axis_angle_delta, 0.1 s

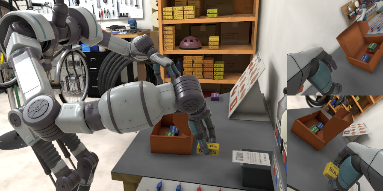R 853 -275 110, 28 0 -96, -3 100 0, 38, tips 21 26 153, 29 84 155, 6 85 154. L 576 184 175, 20 -9 -97, -93 29 -22, 49, tips 21 -23 154, 30 -92 155, 5 -93 154. Base. Camera 993 -1142 591, -36 87 -32, 93 37 -6

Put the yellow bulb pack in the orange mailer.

right position: -3.1 -0.3 0.3; rotation: 0.02 0.01 -1.00 9.6; gripper: 2.3; thumb: 0.1 1.0 -0.2; index: 0.0 -0.8 -0.2; middle: 0.0 -0.3 -0.1
left position: 0.0 0.0 0.0; rotation: 0.90 -0.34 0.28 0.1; gripper: 4.9; thumb: 0.0 0.0 0.0; index: 0.0 -0.1 0.0
base: 0.0 0.0 0.0
